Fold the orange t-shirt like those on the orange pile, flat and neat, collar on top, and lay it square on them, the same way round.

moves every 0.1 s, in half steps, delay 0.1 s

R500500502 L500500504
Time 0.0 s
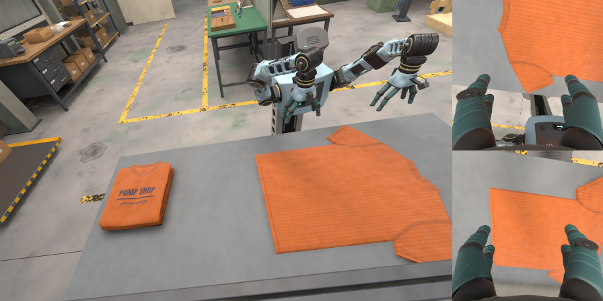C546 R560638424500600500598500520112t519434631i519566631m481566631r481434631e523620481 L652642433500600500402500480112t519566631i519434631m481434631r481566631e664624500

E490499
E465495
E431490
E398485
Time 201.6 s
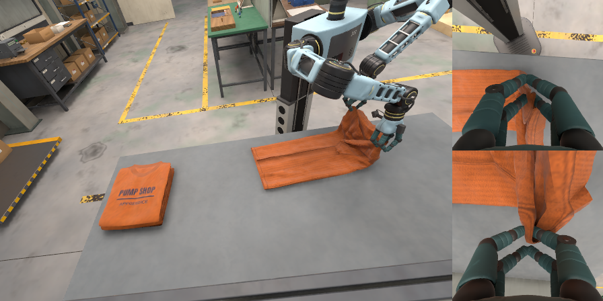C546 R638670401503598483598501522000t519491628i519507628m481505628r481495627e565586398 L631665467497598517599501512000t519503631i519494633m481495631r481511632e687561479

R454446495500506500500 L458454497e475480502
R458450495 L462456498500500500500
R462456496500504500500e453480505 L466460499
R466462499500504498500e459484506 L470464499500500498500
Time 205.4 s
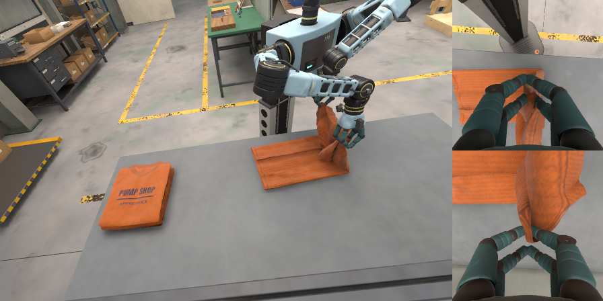C546 R598657396503598483599500517000t519491628i519507628m481505628r481495627e524580396 L593653463498598517599499512000t519503631i519494633m481495631r481511632e653557477

hold
hold
hold
hold
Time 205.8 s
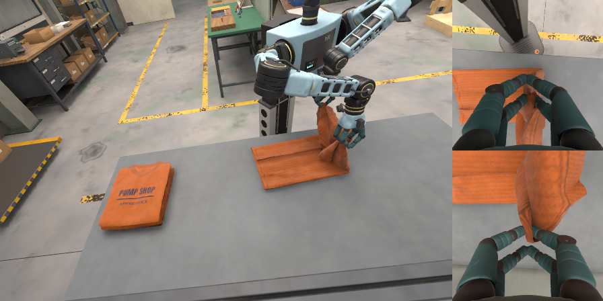C546 R599657396503598483598500517000t519491628i519507628m481505628r481495627e524580396 L593654463498598517599500512000t519503631i519494633m481495631r481511632e653557477

hold
hold
hold
hold
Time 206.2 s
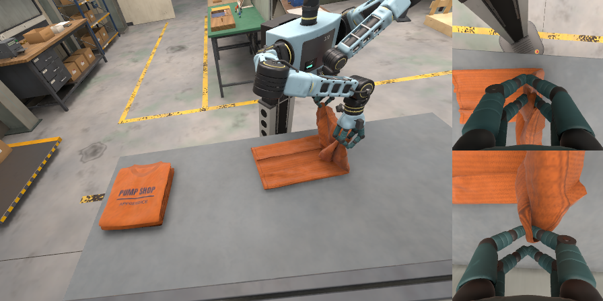C546 R598657396503598483599500517000t519491628i519507628m481505628r481495627e524580396 L593653463498598517599500512000t519503631i519494633m481495631r481511632e653557477

hold
hold
hold
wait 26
R502498502 L502500502 B499499500
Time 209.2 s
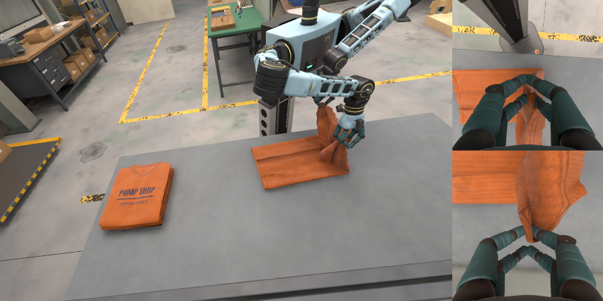C546 R598657396503598483599500517000t519491628i519507628m481505628r481495627e524580396 L593653463498598517599500512000t519503631i519494633m481495631r481511632e653557477

R504498503 L504500503 B499499501
R504498501 L506500501 B498498501
R506498501 L508498501 B497497502
R508500499 L510498500 B496496502
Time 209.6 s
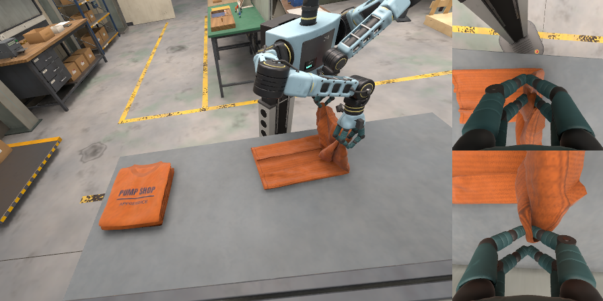C546 R598657396503598483598500518000t519491628i519507628m481505628r481495627e524580396 L593654463498598517599500512000t519503631i519494633m481495631r481511632e653557477

R508498499500502500500 L510498500500502500500 B496496502
R510498500 L512500498 B496496502
R512498498 L516500499 B495495503
R515500496 L519500497500502500500 B494494503
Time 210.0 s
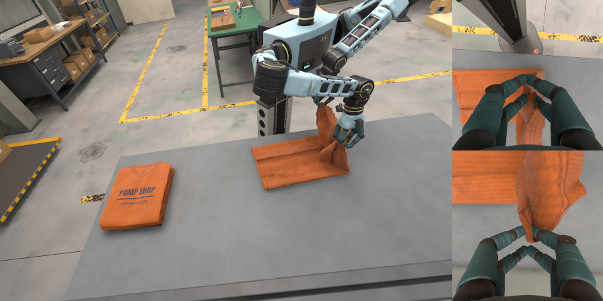C546 R598657396503598483598500517000t519491628i519507628m481505628r481495627e524580396 L593654463498598517599500512000t519503631i519494633m481495631r481511632e652557479

R515498496500502500500 L518500499 B494494504
R515498496 L519498497 B493493504
R517498497 L523498498500502500500 B493492504
R519500497498502500500 L525498496 B492492504
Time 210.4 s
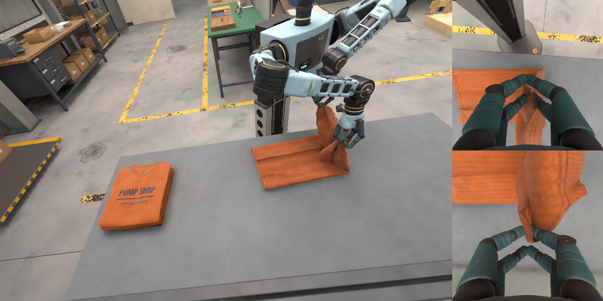C546 R598657396503598483598500518000t519491628i519507628m481505628r481495627e524580396 L593654463498598517599500512000t519503631i519494633m481495631r481511632e651557481

R519498495 L525500496500504500500 B492492505
R521498494498504500500 L527500495 B491491505
R521498494 L527500495 B490490505
R522498492 L528500493498502500500 B490490505
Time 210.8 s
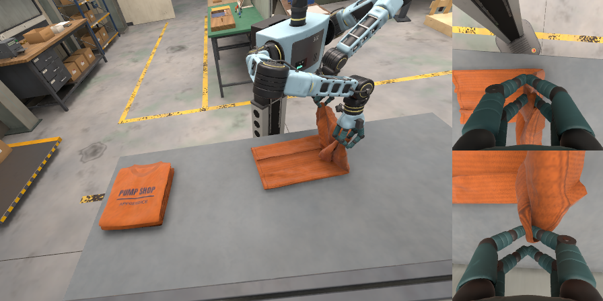C546 R598657396503598482598500517000t519491628i519507628m481505628r481495627e524580396 L593653463498598518599500512000t519503631i519494633m481495631r481511632e649558485

R522498492500502498500 L530500494 B490490506
R524498493500504498500 L532498492498504498500 B490489506
R528500491 L534498493 B489489506
R526498491500504500500 L534498493500504500500 B489489506
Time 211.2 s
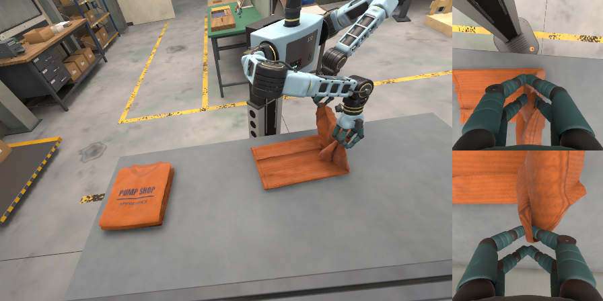C546 R598657396503598483598500517000t519491628i519507628m481505628r481495627e523581397 L592654463498599517599500512000t519503631i519494633m481495631r481511632e648558489

R526498491 L534500493500504500500 B488488507
R528498492500504500500 L536500494 B488488507
R528500492 L535500491500504500500 B488488507
R528500492498504500500 L535498490 B488488506
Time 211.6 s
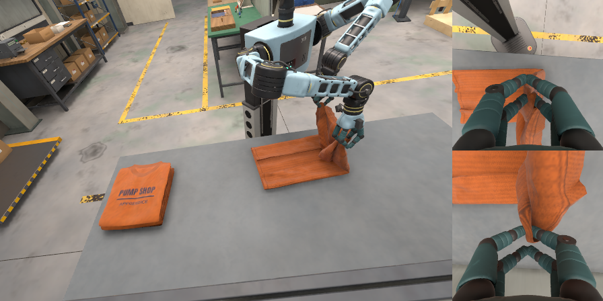C546 R598657397503598483598500517000t519491628i519507628m481505628r481495627e523582398 L592654463498598517599500512000t519503631i519494633m481495631r481511632e644559495

R529498490 L537500490500504500500 B488487507
R529498490498504500500e531500507 L537500490 B487487507
R529498491e533502508 L537498491500504498500 B487487507
R529498491500504498500e531504508 L537498491500504498500 B487487507
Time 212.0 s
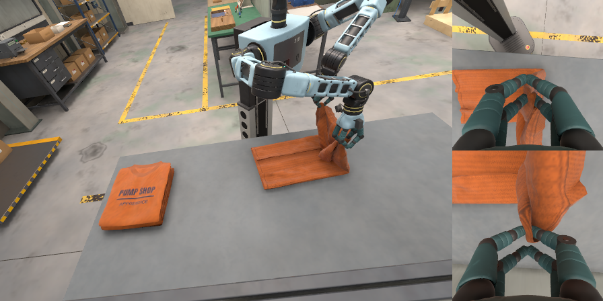C546 R598657396503598482598500517000t519491628i519507628m481505628r481495627e522582399 L592654463498598517599500512000t519503631i519494633m481495631r481511632e640560500

R529498491500504498500e533506508 L539498491 B488487507
R530498489 L540500490498504499500 B487487507
R530500489500504500500 L538500489498504499500 B487487507
R530498489 L538500491498504499500 B487487507
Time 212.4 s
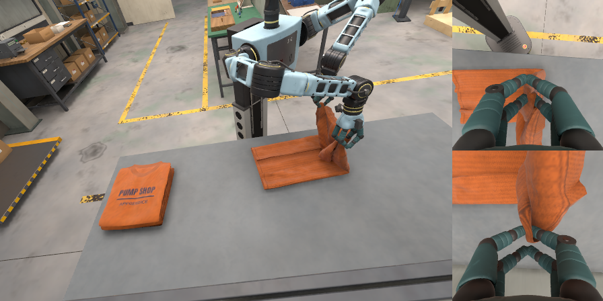C546 R597657396503598483598500518000t519491628i519507628m481505628r481495627e522583401 L592654463498598517599500512000t519503631i519494633m481495631r481511632e635561505

R529498491498504499500 L536498491500504500500 B488487507
R528498489 L538498492500504500500 B488487507
R528500489498504499500 L536498490500504500500 B488487507
R528500489 L536500490 B488488507
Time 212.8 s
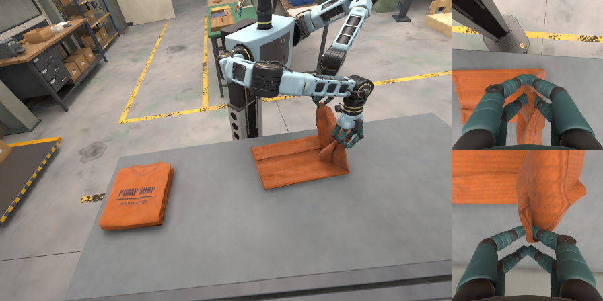C546 R597657396503598482598500518000t519491628i519507628m481505628r481495627e521584402 L592653463498598517599500512000t519503631i519494633m481495631r481511632e631562509

R526498491500504500500 L534500491501504498500 B488488507
R526496491 L536500492 B488488506
R526498491501504498500 L534498492 B488488506
R526498491 L532498491498504499500 B489489506
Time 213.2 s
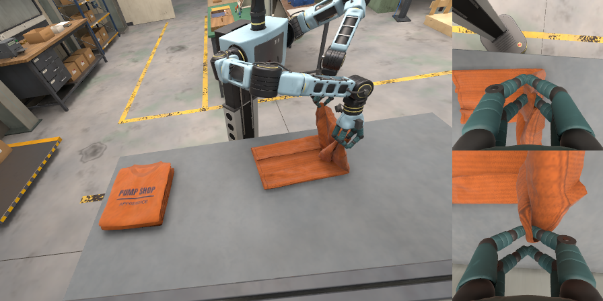C546 R597657396503598483598500517000t519491628i519507628m481505628r481495627e520586405 L592654463498598518599500512000t519503631i519494633m481495631r481511632e624564513

R523500493 L532498491 B489489506
R523498493498502499500 L532500493500504500500 B490489506
R523498493498504499500 L530500493 B490490506
R521498492 L528498492500502500500 B491491505
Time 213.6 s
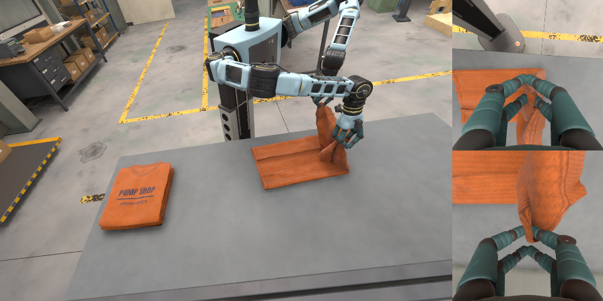C546 R597657396503598483598500518000t519491628i519507628m481505628r481495627e520587408 L592654463498598517599500512000t519503631i519494633m481495631r481511632e620565516

R520500492 L526498492 B491491505
R519498494500502500500 L525498494498502499500 B491491505
R517498493500502500500 L523500495 B492492505
R517498495 L521500495501504498500 B492492504
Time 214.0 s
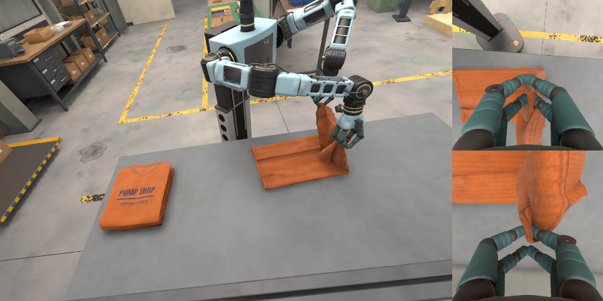C546 R597657396503598483598500518000t519491628i519507628m481505628r481495627e520589411 L592653463498599517599500512000t519503631i519494633m481495631r481511632e615566519

R516498497 L521500495 B493493504
R514500496498502499500 L519500494 B493493503
R512498496 L517498495500502500500 B494494503
R510498495 L516498497 B495494503
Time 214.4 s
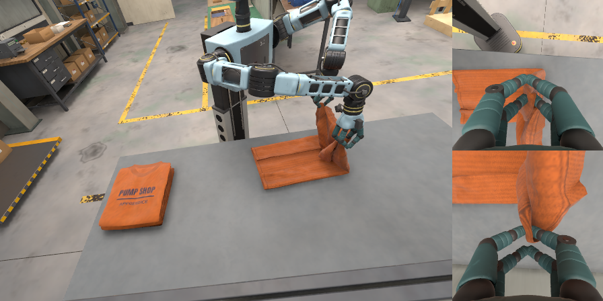C546 R597657396503598482598500518000t519491628i519507628m481505628r481495627e520590414 L592654463498598518599500512000t519503631i519494633m481495631r481511632e612567520

R508498496501502498500 L513498498 B496495503
R507498498 L511498498 B496496502
R507500498500502500500 L510500497 B496497502
R505498498 L507498498498502499500 B497497502
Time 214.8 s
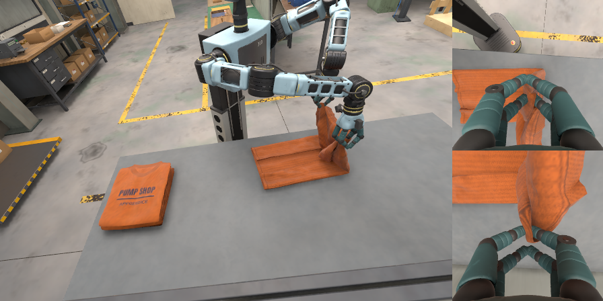C546 R598657396503598483598500518000t519491628i519507628m481505628r481495627e520591415 L592654463498598518599500512000t519503631i519494633m481495631r481511632e610567521

B498498501
R503498499 L504498501 B498498501
R500500500 L502500501
hold
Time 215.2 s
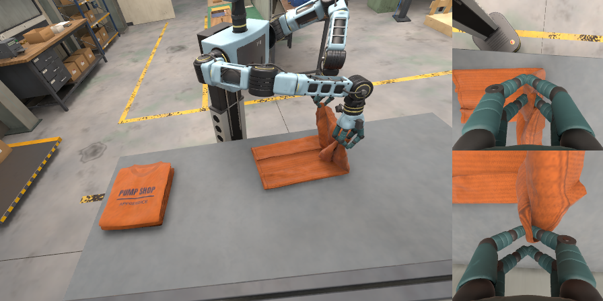C546 R598657396503598482598500518000t519491628i519507628m481505628r481495627e520592417 L592654463498599517599500512000t519503631i519494633m481495631r481511632e609567522

hold
hold
hold
hold
hold
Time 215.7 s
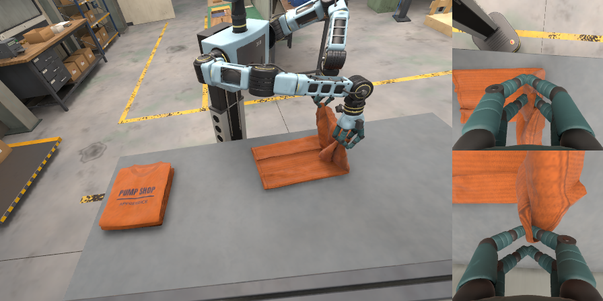C546 R598657396503598482598500517000t519491628i519507628m481505628r481495627e520592417 L592654463498599517599500512000t519503631i519494633m481495631r481511632e609567522

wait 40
R495490502501500498500 L497490501501500498500
R495482502502502494500 L496480500500500496500
R495472502501504492500 L493470502501500492500
R495466502502504490500 L491464501502500490500
R495462502502504490500 L489458500502500488500
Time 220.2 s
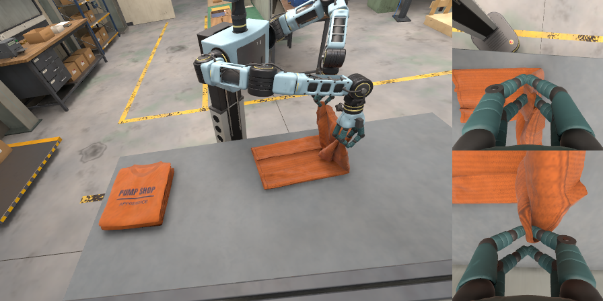C546 R598654396505598483599497516000t519491628i519507628m481505628r481495627e518590415 L592651463501599517599497512000t519503631i519494633m481495631r481511632e607565522

R494458500502504488500 L491454501502500488500
R494458500502504488500 L491452501502502488500
R496458500503506486500 L491452501502502488500
R496458500502506488500 L489454500502502488500
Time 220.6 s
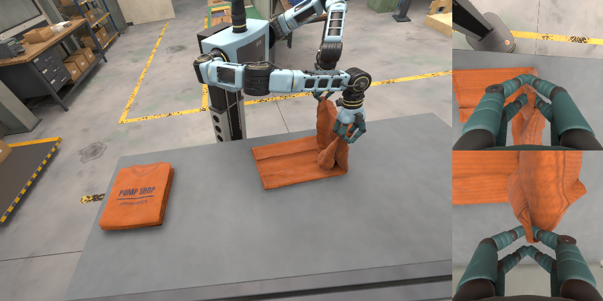C546 R597648396511598483599491514000t519491628i519507628m481505628r481495627e514586411 L591643463507598518599491511000t519503631i519494633m481495631r481511632e605560522

R495462502502504488500 L491458501502500490500
R495464502502504490500 L492462499502500490500m500534475
R495470502 L494468500501500492500
R497480501502502494500 L496478500
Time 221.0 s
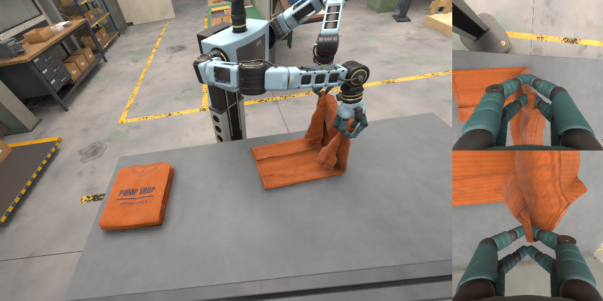C546 R597642396517597484598484511000t518491628i519507628m481505628r481495627e511584409 L590637462513597519598485511000t519503631i519494633m481495631r481512632e602557521

hold
hold
hold
hold
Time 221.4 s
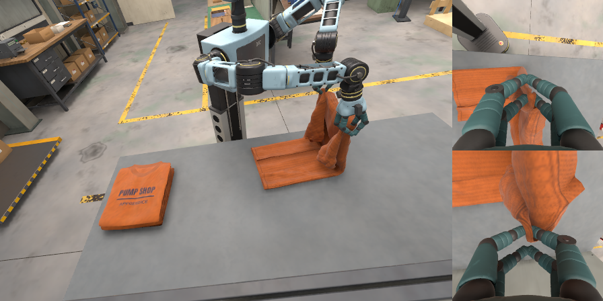C546 R597640396519597485598482511000t518491628i519507628m481505628r481495627e510583408 L590635462515597519598483510000t519503631i519494633m481495631r481512632e602556522

hold
hold
R496498500
L497498501
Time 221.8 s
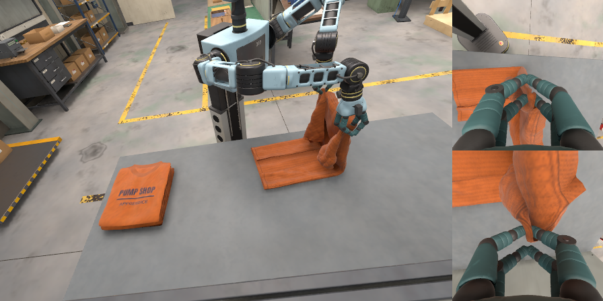C546 R597640396519597485598482511000t518491628i519507628m481505628r481495627e510583408 L590635462515597519598483510000t519503631i519494633m481495631r481512632e602556522

hold
hold
hold
hold
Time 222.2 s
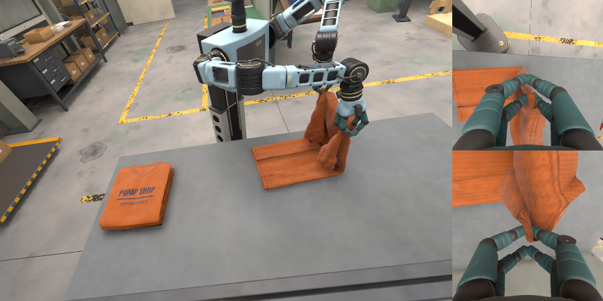C546 R597640396519597485598482511000t518491628i519507628m481505628r481495627e510583408 L590635462515597519598483510000t519503631i519494633m481495631r481512632e602556522

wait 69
R490506503 L489508502
R482514502e490498492 L480516501
R475522499 L473522498
R469524497500502500500 L469524497
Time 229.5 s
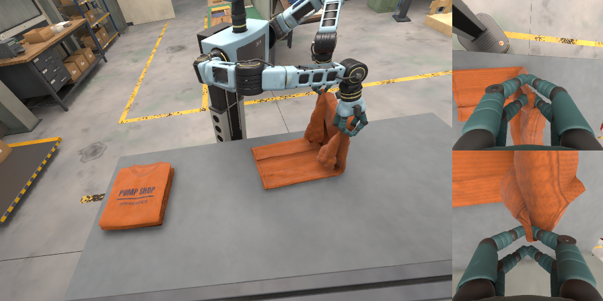C546 R596641396519597485598482511000t518491628i519507628m481505628r481495627e508583407 L588636462515597519598483510000t519503631i519494633m481495631r481512632e601557520

R465526495 L467528498
R465528497 L463530497
R462530499500502500500 L460532498
R460530498 L458534497
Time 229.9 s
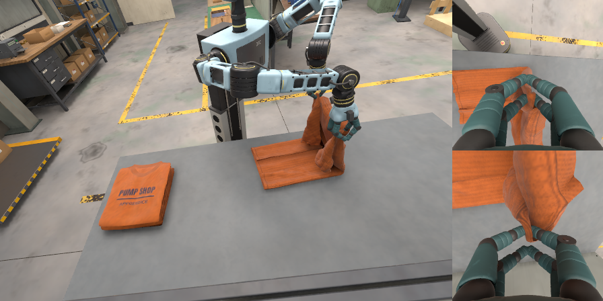C546 R591646395519597485598482510000t518491628i519507628m481505628r481495627e503584404 L583641462515597519598483511000t519503631i519494633m481495631r481512632e600558516

R456534496 L456536498
R455536496500502500500 L454538498
R454538498 L452540497
R454538498 L450542496
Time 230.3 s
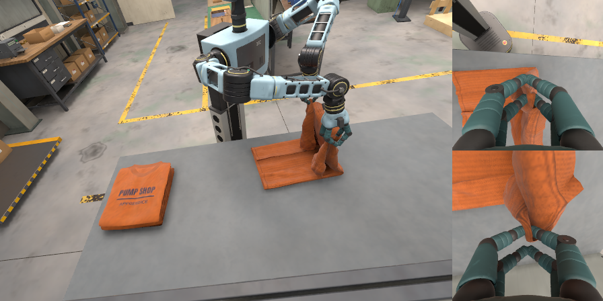C546 R584652394519597484598482509000t518491628i519507628m481505628r481495627e497586400 L576647461515597520598483510000t519503631i519494633m481495631r481512632e598560511

R454538498499502502500 L450542496
R454538498 L452540497
R456536498500502500500e470504489 L453538495
R456534498502502501500e472506489 L452538497
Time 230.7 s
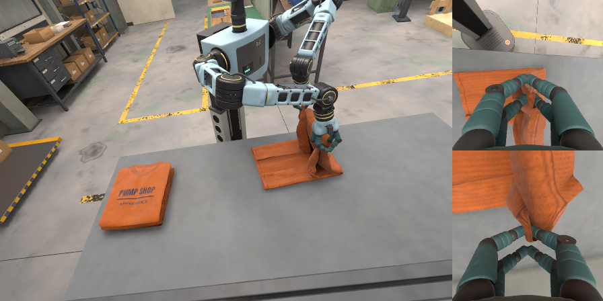C546 R577658393519597484598483508000t518491628i519507628m481505628r481495627e491587398 L568654460515597520598483510000t519503631i519494633m481495631r481512632e594562505

R456532496 L454534498
R458528497500502500500 L456532498
R460526498500502500500 L458528497
R462522499 L460526498498502499500
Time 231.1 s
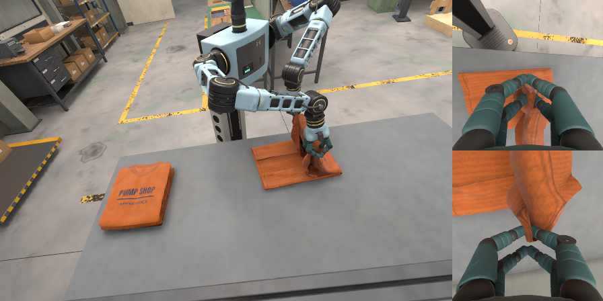C546 R570664393519597484598482507000t518491628i519507628m481505628r481495627e485588396 L561660459515597520598483510000t519503631i519494633m481495631r481512632e591565499

R464520499 L462524499
R468518499499502502500 L466520500
R471516498 L470518499
R477514500 L475514499
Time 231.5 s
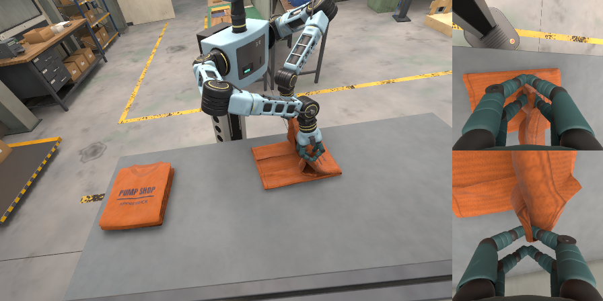C546 R565667392518597484598482506000t518491628i519507628m481505628r481495627e482589395 L555663458516597519598482510000t519503631i519494633m481495631r481512632e588567496

R485508501 L483510500
hold
hold
R499498504
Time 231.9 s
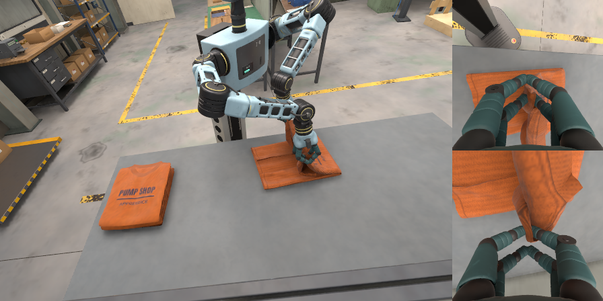C546 R562669391518597484598483506000t518491628i519507628m481505628r481495627e480590394 L552666458516597519598482510000t519503631i519494633m481495631r481512632e586568494

hold
R499498504
hold
hold
R500498504 L500498504
hold
hold
R501498503 L501498503
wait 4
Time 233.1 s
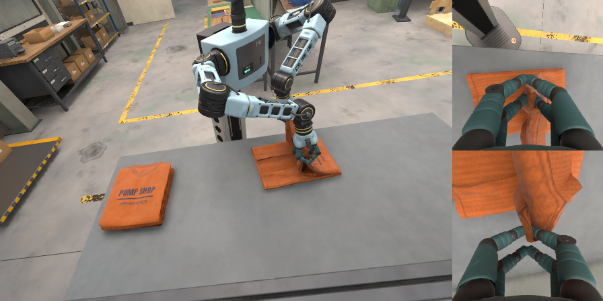C546 R562669392518597484598483506000t518491628i519507628m481505628r481495627e480590394 L552665458515597519598482510000t519503631i519494633m481495631r481512632e586568494

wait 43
R492502504 L492504504
R487506501 L485508501
R478512500500502500500 L477514500
R473514498 L472518500499500502500
R468518499 L468520499
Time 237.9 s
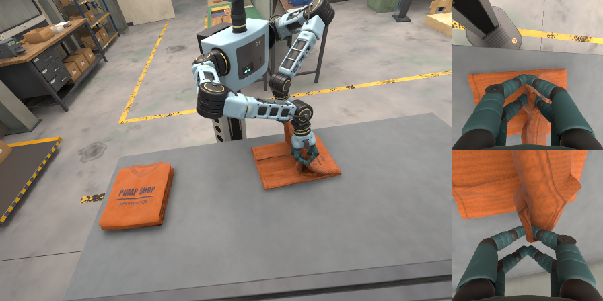C546 R559670391518597484598483505000t518491628i519507628m481505628r481495627e477591394 L549667457515597519598483510000t519503631i519494633m481495631r481512632e584569492

R466522500 L466524500
R464524499499502502500 L462528499
R464526499 L460530498
R462528499 L458532497499500502500
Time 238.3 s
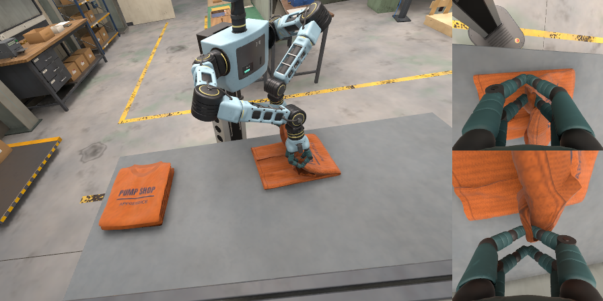C546 R553674391517597483599483504000t518491628i519507628m481505628r481495627e473592393 L543672457515597519598483510000t519503631i519494633m481495631r481512632e580573488

R460532498499502502500e477506498 L458534499e485546477
R458534497 L456536498e494556481
R458534497 L456538498499500502500e496564482
R458534497501502503500 L456538498e494566483
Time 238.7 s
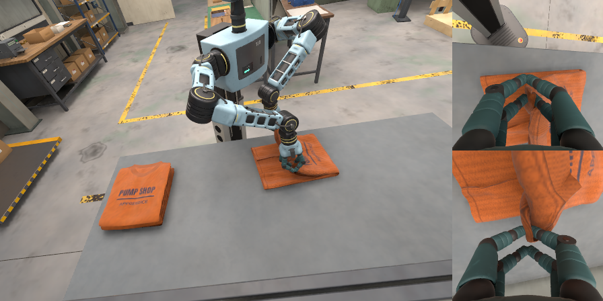C546 R547680390516597483599484504000t518491628i519507628m481505628r481495627e469593393 L536678456514597519598484510000t519503631i519494633m481495631r481512632e578580485

R458536499 L456540498e489570483
R460536498 L456540498e490566488
R460536498499502502500 L458540497e487570489
R462534499e487510500 L460538498499500502500e486566492
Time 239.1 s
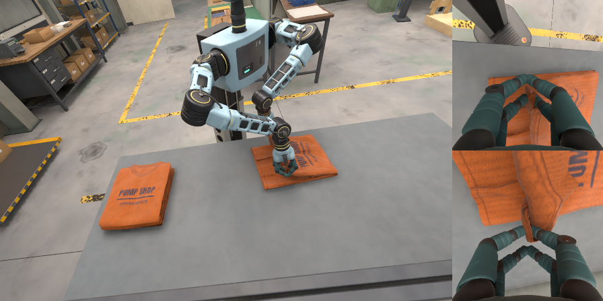C546 R540686389515597483599485503000t518491628i519507628m481505628r481495627e465595393 L529684455514597519598484510000t519503631i519494633m481495631r481512632e576592482

R464534499e480514501 L462538499e483566494
R468532499500502500500e476524502 L464536499e487564500
R468532499500502500500e471528502 L468534499e487562501
R472528500 L470530499497502501500e485554501
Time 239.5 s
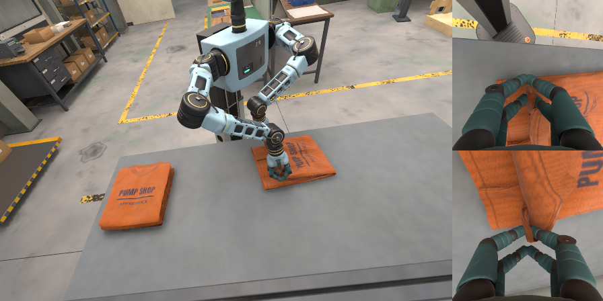C546 R535692388515597483599485502000t518491628i519507628m481505628r481495627e461599394 L523690454513597520598485510000t519503631i519494633m481495631r481512632e573602481

R477524500 L475528499e483542500
R485516501 L482518502e487526500
Le494514500
L497502503
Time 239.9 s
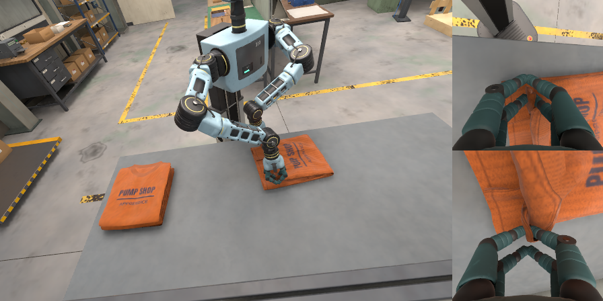C546 R532695388515597483599485502000t518491628i519507628m481505628r481495627e459601394 L520694454513597519598485509000t519503631i519494633m481495631r481512632e571608481

hold
hold
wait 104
R497502503499502504500 L499502502500500506500
R495504502499502508500 L497506501499500515500e523522513
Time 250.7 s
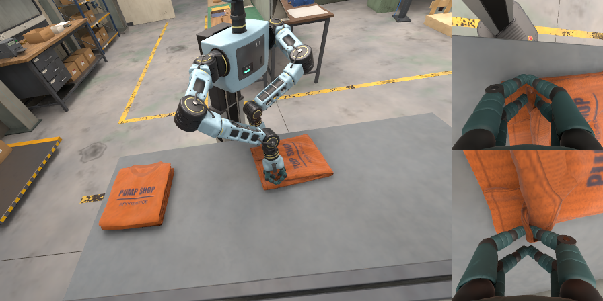C546 R532695388514597483599486501000t518491628i519507628m481505628r481495627e459601394 L520694454512598518599486509000t519503631i519494633m481495631r481512632e571608482

R493508502500502511500 L495510502498500523500e535532520
R491508501500500513500 L495512502496500526500e540536524
R490510503499500515500 L495514502496500528500e538532523
R489510502499500515500 L495514502498498529500e538528525
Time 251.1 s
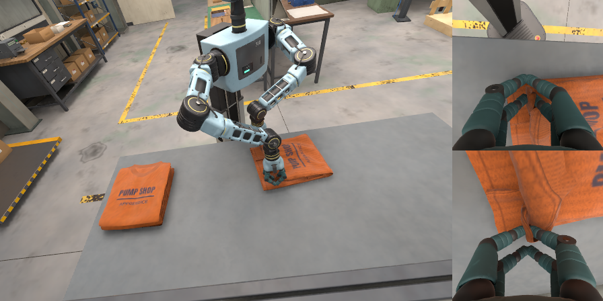C546 R530697388508598483600492501000t518491628i519507628m481505628r481495627e462601394 L519696454499599517600499509000t519503631i519494633m481495631r481511632e577613485

R489510502499500515500 L495512502498500527500e532526523
R491508501500500513500i500473483m500476484 L495510502498500523500t500476484m500534475
R491504501t500516492i500474484m500477485r500523485 L495506502t500483489i500529480m500526483r500470483
R493502502t500514494i500478487m500480488r500520488 L493502502499500508500t500496496i500512492m500510494r500485493
